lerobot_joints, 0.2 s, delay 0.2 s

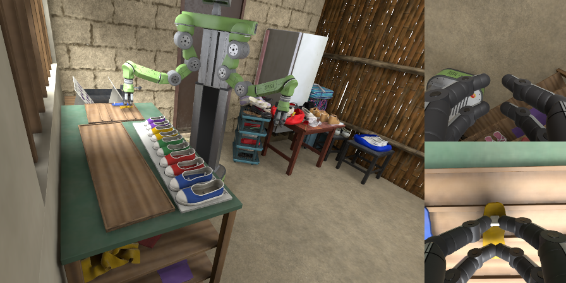R joints 48 -29 66 69 135 127 36, 330 -472 840, 6 -5 -100, 63 77 0, 6, tips 19 -11 145, 18 11 145, -18 5 145, -18 -5 145. L joints 72 -21 75 63 110 159 -126, 200 564 930, 0 1 -100, 96 27 0, 12, tips 18 15 147, 18 -14 147, -18 -14 147, -18 14 147. Torso joints 716. Base. Camera 1630 598 1420, -86 -27 -44, -36 92 13
{"right_j1.pos": 48.2, "right_j2.pos": -28.8, "right_j3.pos": 65.6, "right_j4.pos": 69.2, "right_j5.pos": 135.3, "right_j6.pos": 127.4, "right_j7.pos": 36.0, "right_grip.pos": 4, "right_thumb_x.pos": 18.5, "right_thumb_y.pos": -10.7, "right_thumb_z.pos": 145.4, "right_index_x.pos": 18.4, "right_index_y.pos": 10.8, "right_index_z.pos": 145.4, "right_middle_x.pos": -18.4, "right_middle_y.pos": 5.3, "right_middle_z.pos": 145.1, "right_ring_x.pos": -18.4, "right_ring_y.pos": -5.0, "right_ring_z.pos": 145.2, "left_j1.pos": 71.8, "left_j2.pos": -21.4, "left_j3.pos": 75.3, "left_j4.pos": 63.1, "left_j5.pos": 110.1, "left_j6.pos": 159.1, "left_j7.pos": -126.2, "left_grip.pos": 10, "left_thumb_x.pos": 18.4, "left_thumb_y.pos": 14.6, "left_thumb_z.pos": 146.8, "left_index_x.pos": 18.4, "left_index_y.pos": -13.8, "left_index_z.pos": 146.6, "left_middle_x.pos": -18.4, "left_middle_y.pos": -14.2, "left_middle_z.pos": 146.7, "left_ring_x.pos": -18.4, "left_ring_y.pos": 14.3, "left_ring_z.pos": 146.7, "t1.pos": 715.8, "forward.pos": 0.0, "left.pos": 0.0, "turn_left.pos": 0.0}

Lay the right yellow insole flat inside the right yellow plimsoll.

{"right_j1.pos": 45.9, "right_j2.pos": -32.2, "right_j3.pos": 77.6, "right_j4.pos": 68.1, "right_j5.pos": 125.6, "right_j6.pos": 141.4, "right_j7.pos": 29.2, "right_grip.pos": 0, "right_thumb_x.pos": 18.5, "right_thumb_y.pos": 3.2, "right_thumb_z.pos": 138.5, "right_index_x.pos": 18.4, "right_index_y.pos": -9.1, "right_index_z.pos": 135.6, "right_middle_x.pos": -18.4, "right_middle_y.pos": -13.8, "right_middle_z.pos": 134.0, "right_ring_x.pos": -18.4, "right_ring_y.pos": 14.3, "right_ring_z.pos": 134.1, "left_j1.pos": 71.8, "left_j2.pos": -21.4, "left_j3.pos": 75.3, "left_j4.pos": 63.1, "left_j5.pos": 110.1, "left_j6.pos": 159.1, "left_j7.pos": -126.2, "left_grip.pos": 10, "left_thumb_x.pos": 18.4, "left_thumb_y.pos": 14.6, "left_thumb_z.pos": 146.8, "left_index_x.pos": 18.4, "left_index_y.pos": -14.1, "left_index_z.pos": 146.8, "left_middle_x.pos": -18.4, "left_middle_y.pos": -14.5, "left_middle_z.pos": 146.8, "left_ring_x.pos": -18.4, "left_ring_y.pos": 14.6, "left_ring_z.pos": 146.8, "t1.pos": 715.8, "forward.pos": 0.0, "left.pos": 0.0, "turn_left.pos": 0.0}
